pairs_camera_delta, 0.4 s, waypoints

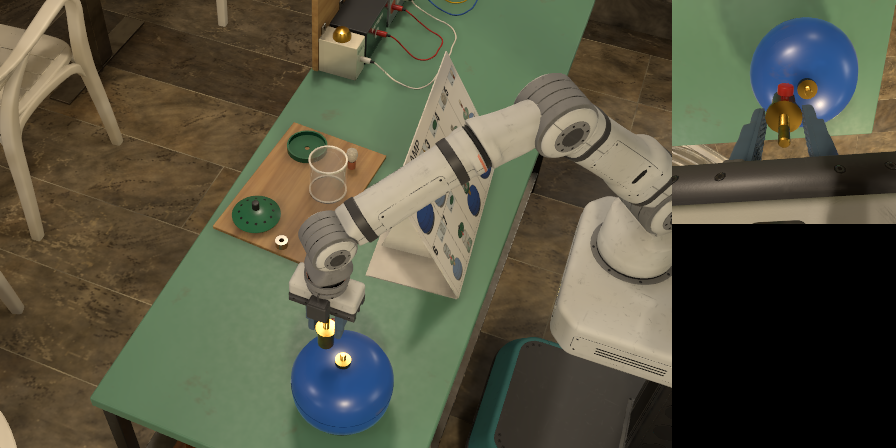R -16 167 1422, -2 64 77, 92 30 -23, 35. Base. Camera 1414, 1 -64 -76

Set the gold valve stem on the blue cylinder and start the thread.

position x=+4 y=+1 z=-1 rotation rx=-0.4 ry=-0.5 rz=-0.2 grip=-10 | base forward=+0 left=+0 turn_left=+0.0
